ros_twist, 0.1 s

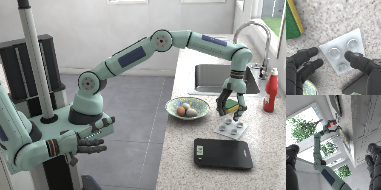R 470 67 151, 9 99 -9, -51 -3 -86, 152, tips 0 -92 177, 15 91 179, -15 90 178. L 557 675 46, 9 -24 -97, 99 -6 11, 54, tips 0 37 177, 15 -44 179, -15 -35 178. Camera 1279 -304 749, -74 50 -45, 58 81 -4

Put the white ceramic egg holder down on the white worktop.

right_twist: {linear: {x: 0.000, y: -0.001, z: 0.000}, angular: {x: 0.00, y: 0.00, z: 0.00}}
right_gripper: {position: 0.152}
right_thumb: {thumb_x: 0.000, thumb_y: 0.000, thumb_z: 0.000}
right_index: {index_x: 0.000, index_y: 0.000, index_z: 0.000}
right_middle: {middle_x: 0.000, middle_y: 0.000, middle_z: 0.000}
left_twist: {linear: {x: -0.040, y: 0.033, z: 0.098}, angular: {x: 0.46, y: 0.10, z: 0.08}}
left_gripper: {position: 0.072}
left_thumb: {thumb_x: 0.000, thumb_y: 0.034, thumb_z: 0.000}
left_index: {index_x: 0.000, index_y: 0.013, index_z: -0.003}
left_middle: {middle_x: 0.000, middle_y: -0.034, middle_z: 0.000}
